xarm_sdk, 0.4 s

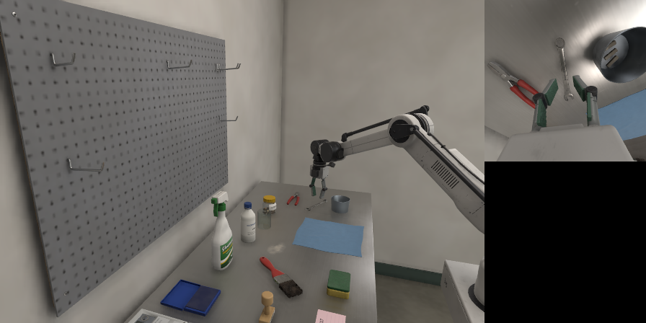R 627 -618 908, 0 0 -100, -90 45 0, 34. Camera 448 927 1500, 34 -90 -26, -94 -35 -1
arm.set_servo_cartesian([627.3, -618.3, 907.6, 179.9, 0.1, -116.4])
arm.set_gripper_position(228)

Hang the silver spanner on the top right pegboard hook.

arm.set_servo_cartesian([628.2, -621.0, 865.3, 179.9, 0.1, -117.3])
arm.set_gripper_position(204)
